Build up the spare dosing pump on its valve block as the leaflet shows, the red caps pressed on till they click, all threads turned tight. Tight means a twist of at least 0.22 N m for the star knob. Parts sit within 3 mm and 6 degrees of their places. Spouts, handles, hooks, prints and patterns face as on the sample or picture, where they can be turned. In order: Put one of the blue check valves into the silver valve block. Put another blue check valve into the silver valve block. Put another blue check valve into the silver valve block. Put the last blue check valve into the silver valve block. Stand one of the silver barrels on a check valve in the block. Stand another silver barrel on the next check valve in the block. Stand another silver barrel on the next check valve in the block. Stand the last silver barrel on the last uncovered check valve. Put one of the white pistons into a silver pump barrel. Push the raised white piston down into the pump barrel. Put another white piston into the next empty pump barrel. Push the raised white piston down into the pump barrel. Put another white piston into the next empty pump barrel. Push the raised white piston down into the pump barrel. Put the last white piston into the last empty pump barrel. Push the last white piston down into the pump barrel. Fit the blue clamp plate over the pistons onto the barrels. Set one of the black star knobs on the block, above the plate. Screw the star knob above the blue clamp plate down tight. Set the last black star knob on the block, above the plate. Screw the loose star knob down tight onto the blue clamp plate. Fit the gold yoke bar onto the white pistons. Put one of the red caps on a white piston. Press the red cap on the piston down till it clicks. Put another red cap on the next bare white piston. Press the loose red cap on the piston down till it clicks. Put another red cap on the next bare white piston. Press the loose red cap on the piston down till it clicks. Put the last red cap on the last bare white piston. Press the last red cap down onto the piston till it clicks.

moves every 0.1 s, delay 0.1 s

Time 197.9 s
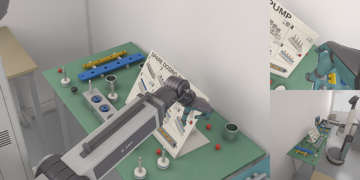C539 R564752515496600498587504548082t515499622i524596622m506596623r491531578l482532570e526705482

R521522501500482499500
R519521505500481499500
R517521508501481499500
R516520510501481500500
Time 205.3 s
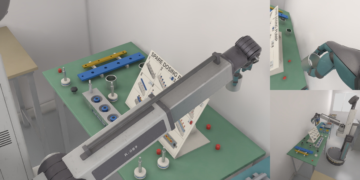C539 R599718542500600500524500597048t515513623i524576623m506576623r492529565l483531557e575674501

Rt502533490i498482497m499481494 B498512500
B497517500
B497522500
Rt502532491 B496526500
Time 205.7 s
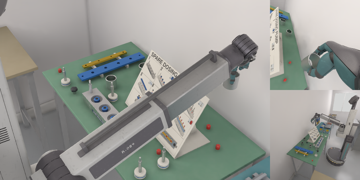C539 R595718546500600500524500597048t514513623i524576623m506576623r492529565l483531557e571674506

Rt502530491i498483497m500482494 B495531500
Rt502528493i498485498m500483495 B494536500
Rt502526493i498486498m500485495 B494540500
Rt502524494i499487498m500486496 B493543500
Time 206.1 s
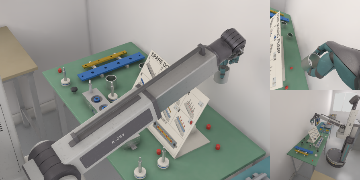C539 R586718558500600500524500597048t515513623i524576623m506576623r492529565l483531557e561674518

Rt501522495i499488498 B493546500
Rm500487496 B492550500
B492553500
Rt501526493i498486498m499485495 B491555500
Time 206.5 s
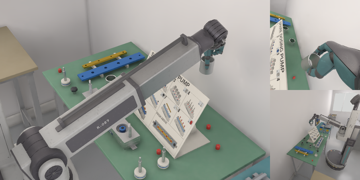C539 R575718572500600500524500597048t515513623i524576623m507576623r492529565l483531557e551674531

Rt502530492i498483498m499482495 B491558500
R500498500t502533490i498482497m499481494 B491559500
Rt503535489i498481497m500480494 B491561500
B490562500
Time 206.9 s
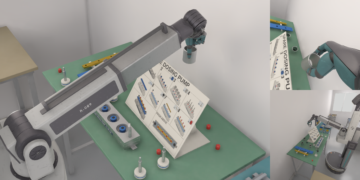C539 R559717591500600500524500597048t515513623i524576623m506576623r492529565l483531557e535674550

Rt502533490i498482497m500481494 B490562500
Rt502531491i498483497m499482494 B490562500
Rt502528492i499484497m499484495 B490562500
Rt501525494i499486498m499485496 B491561500
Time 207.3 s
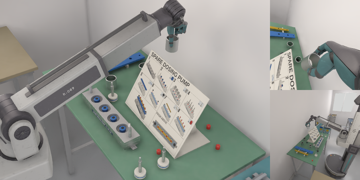C539 R539717615500600500524500597048t515513623i523576623m506576623r492529565l483531557e514674577

Rt501523494i499487498m500486496 B491560500
Rt501522495 B491559500
B491557500
Rt501523495 B491555500
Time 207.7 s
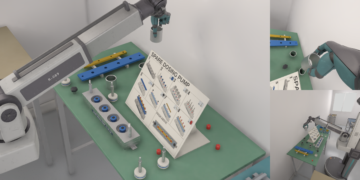C539 R523717636500600500524500597048t515513623i524576623m506576623r492529565l483531557e497674597

Rt502527493i498485498m500484495 B492552500
Rt502531491i498483497m499482494 B493549500
Rt502533490i498482497m499481494 B493545500
Rt502534490 B493542500
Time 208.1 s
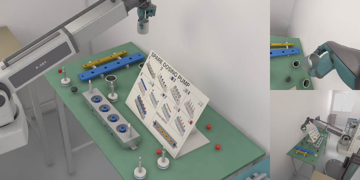C539 R508717653500600500524500597048t515513623i524576623m506576623r492529565l483531557e484674614

B494538500
B495534500
Rt502532490i498483497m500482494 B496529500
Rt502530492i498484498m500483495 B496525500
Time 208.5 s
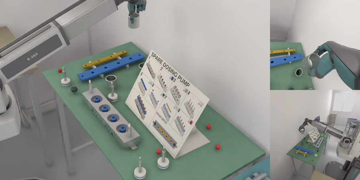C539 R498717666500600500524500597048t515513623i524576623m506576623r492529565l483531557e474674626

Rt502528492i498485498m500484495 B497520500
Rt502527493 B497515500
Rt501525494i499486498m500485496 B498510500
Rt501524494 B499505499
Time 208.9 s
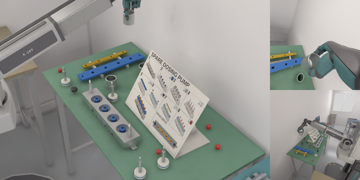C539 R493717672500600500524500597048t515513623i524577623m507576623r492529565l483531557e470674631

Rt501523494i499487498m500486496
Rm499486496
Rt501522495
Rt502526493i498485498m499484495
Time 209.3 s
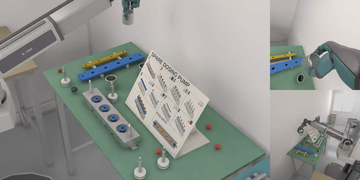C539 R493717672500600500524500597048t515513623i524577623m507576623r492529565l483531557e470674631

Rt502529492i498484498m499483495
Rt502530491i498483497m500482494
Rt502531491i498482497
hold
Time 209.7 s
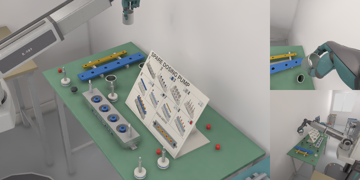C539 R493717672500600500524500597048t515513623i524576623m507576623r492529565l483531557e469674631

Ri498483497
Rt502530492
R500501495
R500503489500501500500t502529492i498485498m499483495
R500507481500502500500t502527493i498486498m499484495
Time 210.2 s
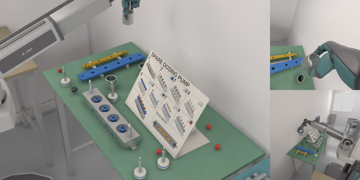C539 R493718671500600500525500597048t515513623i524576623m507576623r492529565l483531557e469675629

R500512473500503500500t502526493m499485495
R499517463500504500500t502525494i498486498m499485496
R499520455500504500500
R499521451500505501500t501526493
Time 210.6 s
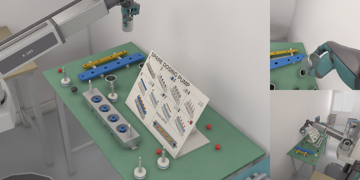C539 R492724658500600501529499596048t515513623i524576623m506576623r492529565l483531557e466681616

R499522450500505501500t501527493i499485498m500484495
R499523450499505500500t501528493
R499523449499505500500t501529492i498484498m500483495
R499523449499505500500
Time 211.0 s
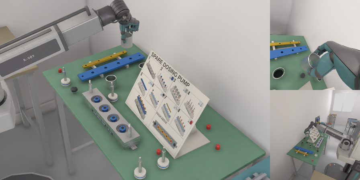C539 R491733639500600501536499593048t515513623i524577623m507576623r492529565l483531557e463688602

R499523450499505500500
R499523450500505500500
R499523450500505501500t501527493i499485498m499484495
R499522450499506501500
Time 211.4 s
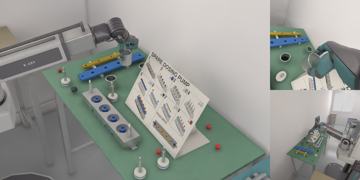C539 R491744617500600501543499590048t515513623i523577623m507576623r492529565l483531557e459698583

R499523450499506500500
R499523451499505500500t501525494m500485496
R499523451499505500500
R499522450499505500500
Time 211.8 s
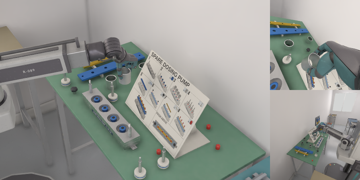C539 R490754595500600501550499587048t515513623i524577623m506576623r492529565l483531557e455706566

R499523450499505500500i498486498
R499523450499505501500
R499523451499505501500
R499522454499505500500
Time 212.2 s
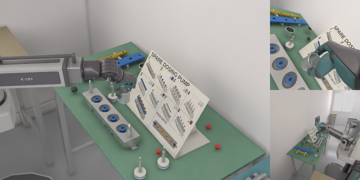C539 R489766571499600501557499582048t515513623i524577623m507576623r492529565l483531557e451717544

R499520458499504500500
R499518464499504500500
R500515472500503500500
R500512481500502500500
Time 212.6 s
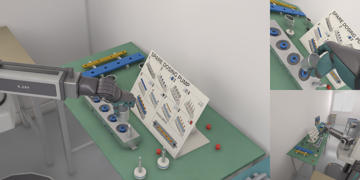C539 R488775553500600501562499578048t515513623i524576623m507576623r492529565l483531557e449724532

R500510490
R501506496
R501502499t501526493
hold
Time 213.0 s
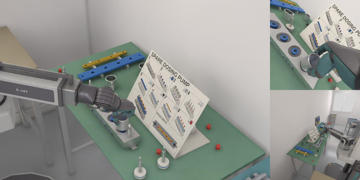C539 R488778549500600502563499577048t515513623i524576623m507576623r492529565l483531557e449726530

hold
hold
Rt501527493i498485498m500484495
hold
R501499501
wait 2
R500499501499500500500
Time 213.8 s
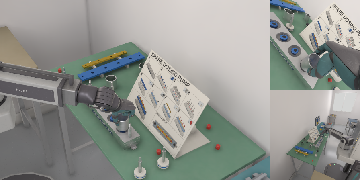C539 R488779549500600501563499577048t515513623i523577623m507576623r492529565l483531557e449726530

R500500501498500499500
R500502502498500498500
R501503501
R501502501499500500500
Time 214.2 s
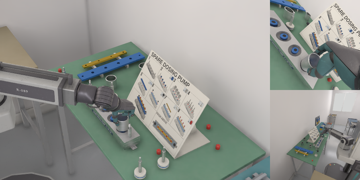C539 R488779549501600499563500577048t515513623i523577623m507576623r492529565l483531557e448727531

R501503501
R500505501
R500506500
R501506500
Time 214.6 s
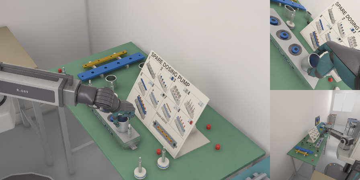C539 R488782549501600498563501577048t515513623i523577623m507576623r492529565l483531557e448728531

R501505501
R501503501
hold
hold
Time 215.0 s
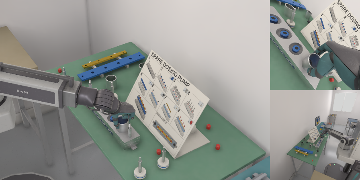C539 R488783549501600498563500577048t515513623i523577623m507576623r492529565l483531557e449730531

R500501500t500514498i499492499m500492498r500500499l500501500
R500500500t501500500i500499500m500499500r500500501l501500500
R501500501t500499500i500501500m500501500r499500500l500500501
Rr500500499l500499500
Rt500500499i500501500m500501500r500500499
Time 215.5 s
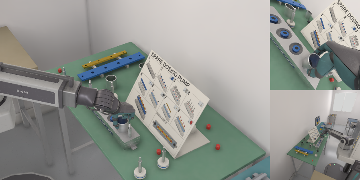C539 R488783549501600498563500577052t515511623i524578623m507577624r492529565l483530557e449730531

R501499500t500499500i500501500m500501500
R501494500t500496500i500506500m500505500r500500501l501500501
R500486501t500494499i500508500m500510499r499501506l500500503
R500476501500502500500t500493499i500510499m500511499l500501507
R501466501500505500500t500492499i500510499m499511499
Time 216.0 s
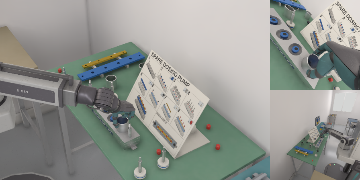C539 R488779549501600498564500577064t515506622i524585623m507585623r492529568l483530558e448725531

R501456500500507500500t500493500i500510498m499510500r500501503l500502510
R501449500500509500500t500496500i500506499r500501503l500501507
R500446501500511500500t500499500r500501503l500501506
R500445501501511500500m500501500r500501503
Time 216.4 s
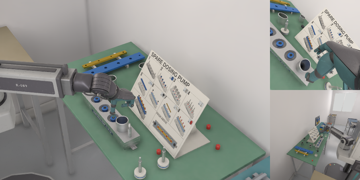C539 R488759549501600498572500569082t515499622i524595622m506596623r492531574l482531567e445708533

R501445501501511500500r500500502
R503446503500511501500r500500502l500501502
R508448511500511501500l500501502
R514453520500511500500
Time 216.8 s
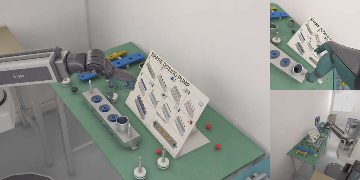C539 R488735550501600498583500556082t515499622i524595622m506596623r492531577l482532569e444689537

R522465531500511500500
R528478541501510500500
R531489546501510500500
R532497547500511500500
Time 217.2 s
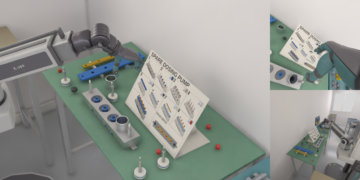C539 R498722565500600499591500542082t515499622i524595622m506596623r492531578l482532570e452679553

R532500547500511500500
R532500547501511499500
R532500547501511499500
R532501547501510499500
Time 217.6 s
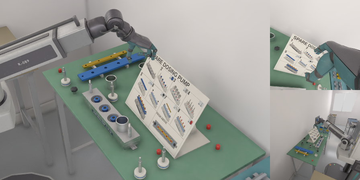C539 R512721585500600499596501526082t515499622i524595622m506596623r492531578l482532570e464678573

R531501547500510500500
R531501547500511500500
R532500547501511499500
R532500546501510499500
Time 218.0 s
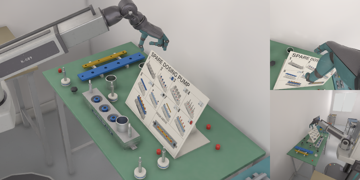C539 R525721606499600499599501510082t515499622i524595622m506596623r492531578l482532570e477677595

R531502546500510500500
R530506545500511500500
R528516542501511499500
R525529536501511499500
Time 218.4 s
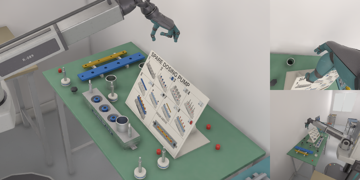C539 R538723625499600499600501494082t515499622i524595622m506596623r492531578l482532570e490679616

R517541525500510499500
R510550514500510500500
R504554505501511500500
R501555502501511499500
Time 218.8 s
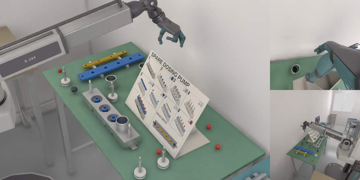C539 R545742635499600499598501478082t515499622i524595622m506596623r492531578l482532570e495697627

R500555500500510499500
R501554499500510500500
R501551499500510500500
R501546499500509500500
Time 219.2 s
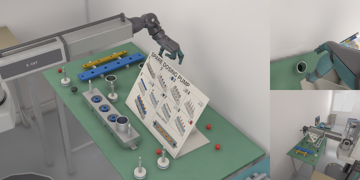C539 R545763635500600500594500465082t515499622i524595622m506596623r492531578l482532570e495713630

R500538500500507500500
R500529500500505500500
R500520500
R500513500
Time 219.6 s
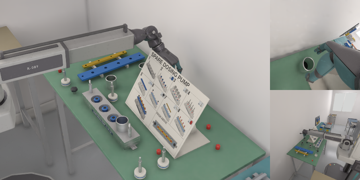C539 R545781635500600500589500454082t515499622i524595622m506596623r492531578l482532570e496730633

R500506499
R501502499
hold
hold
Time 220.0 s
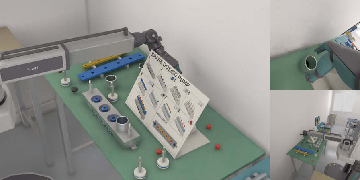C539 R545784635500600500589500454082t515499622i524595622m506596623r492531578l482532570e496731633

R500499500
hold
hold
R500499499
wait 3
R501504499t500503500i500498500m500497500
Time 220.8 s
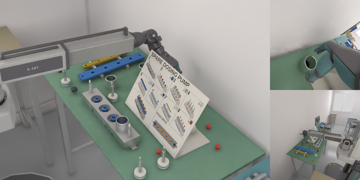C539 R544784635500600500589500454082t515499622i524595622m506596623r492531578l482532570e496731633

R501509499t500507500i500494501m500493500
R501513499t500510500i500491501m500490500
R501514499t500511500i500490501m500489500
R501513499t500509500i500489501m500489500
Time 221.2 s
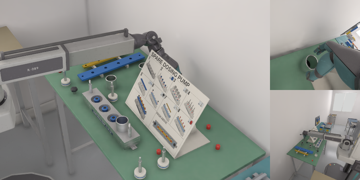C539 R545788635500600500589500454067t515507622i524588623m506588623r492531578l482532570e496735633

R500510500t500507500i500493500m500489500
R500507500t500505500i500495500m500495500
R500505500t500497501i500497500m501500500
Rt500509499i499494500m500492498r500499498l501500499
